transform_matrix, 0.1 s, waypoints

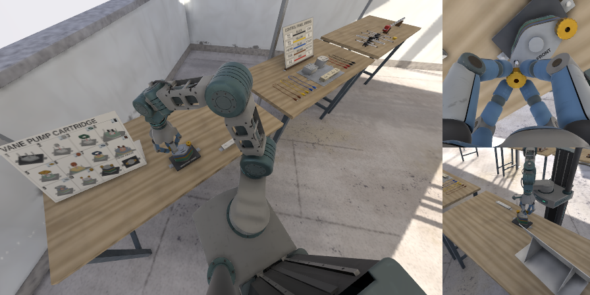R 459 188 142, 0 0 -100, -95 -31 0, 21, tips 0 -20 157, 20 0 157, 0 20 157, -20 0 158. Base. Camera 5 134 718, 51 -23 -83, -41 -91 0
matrix: 0.307 -0.952 0.004 0.459 -0.952 -0.307 0.002 0.188 -0.001 -0.005 -1.000 0.142; gripper: 0.021; thumb: 0.000 -0.020 0.157; index: 0.020 0.000 0.157; middle: 0.000 0.020 0.157; ring: -0.020 0.000 0.158
base: 0.000 0.000 0.000

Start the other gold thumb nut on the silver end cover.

matrix: 0.335 -0.942 0.005 0.459 -0.942 -0.335 0.003 0.188 -0.001 -0.005 -1.000 0.140; gripper: 0.007; thumb: 0.000 -0.009 0.152; index: 0.001 0.002 0.147; middle: 0.000 0.000 0.147; ring: -0.001 0.002 0.148
base: 0.000 0.000 0.001
